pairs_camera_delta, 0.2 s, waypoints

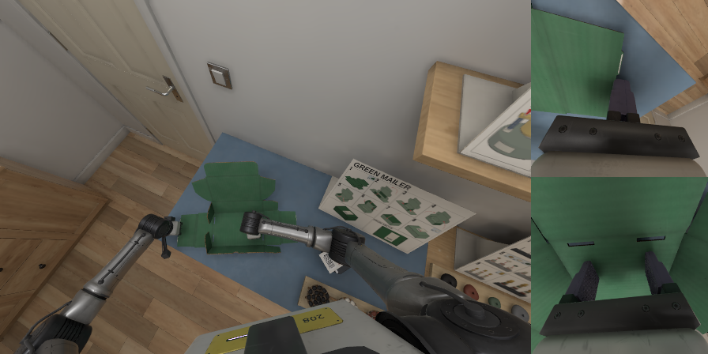R -52 233 807, 0 36 93, 14 92 -36, 70. L -404 241 802, -1 36 93, -100 3 -2, 0. Base. Head -12 69. Camera 852, 0 -36 -93

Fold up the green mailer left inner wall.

R: position x=+2 y=+7 z=+12 rotation rx=+0.0 ry=-0.2 rz=+0.1 grip=+1 | L: position x=+11 y=-3 z=-7 rotation rx=+0.0 ry=+2.2 rz=-0.9 grip=+1 | base forward=+0 left=+0 turn_left=+0.0
